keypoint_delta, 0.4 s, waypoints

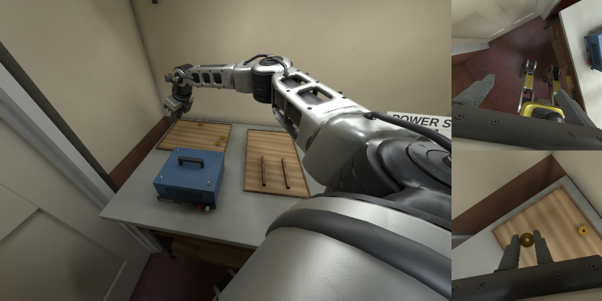R -214 332 582, -40 88 24, 51 0 86, 24. L -305 83 -35, 0 100 0, 74 0 67, 110. Base. Head -42 42. Camera 449, 0 67 75, 100 0 0

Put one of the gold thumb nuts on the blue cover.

R525486402505500464462501428 L500500500 B500500500
